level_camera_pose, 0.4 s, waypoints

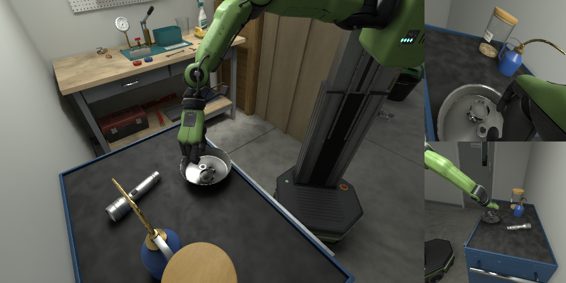R -59 432 425, 7 100 -4, -26 -2 -97, 17, tips 17 25 107, 17 69 108, 6 43 74, -10 40 66. Camera 491, -4 66 75, 100 6 0
R485608356507600496474498403017t500500500i500500500m500500500r500500500

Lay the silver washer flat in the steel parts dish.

R484594363520598496491498400033t498489502i498511501r500500499
